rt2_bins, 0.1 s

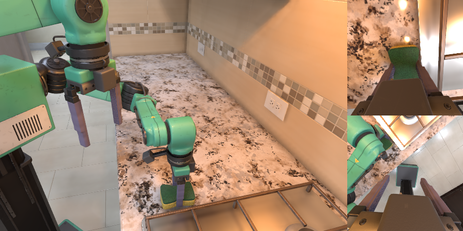R 413 70 296, 0 0 -100, 0 -100 0, 80. L 522 206 21, 0 -1 -100, 67 -74 0, 50. Camera 727 -180 562, -43 74 -52, 86 51 2

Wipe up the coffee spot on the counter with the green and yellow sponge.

0 128 128 128 128 128 128 0 124 123 129 128 128 128 102
